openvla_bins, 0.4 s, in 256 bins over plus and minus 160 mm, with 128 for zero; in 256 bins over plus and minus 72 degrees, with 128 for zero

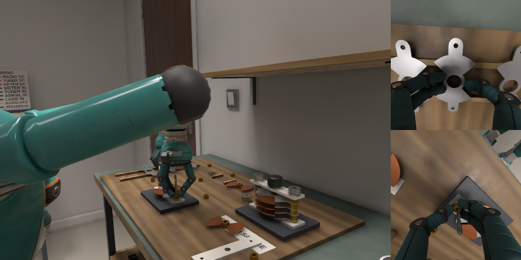R -51 173 794, 1 99 16, -96 -3 28, 6, tips 0 -12 145, 12 11 146, -12 11 147. L -117 159 1178, 3 99 14, 87 -10 48, 29, tips 0 23 129, 12 -24 130, -12 -23 130. Base. Camera 346, -4 -99 -15

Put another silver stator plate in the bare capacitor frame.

128 84 118 128 132 129 47 128 119 128 128 136 128 128 137 128 128 128 128 128 128 128 61 128 130 128 128 129 127 128 128 128 128 128 128
